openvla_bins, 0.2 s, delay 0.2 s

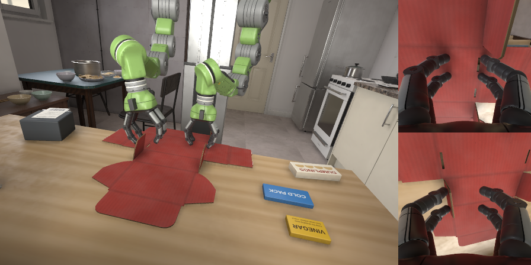R -161 15 645, 13 93 35, 97 -4 -24, 52, tips 18 -35 147, 18 33 146, -18 33 147, -18 -35 147. L 6 34 768, -9 92 39, 98 16 -15, 50, tips 18 33 147, 18 -32 147, -18 -32 147, -18 33 147. Base. Camera 1103, 9 -91 -40

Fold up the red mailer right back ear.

139 140 131 128 128 128 101 128 128 128 128 128 128 128 128 128 128 128 128 128 128 128 128 128 128 106 128 128 128 128 128 128 128 127 128 128 128 128 128 128 128
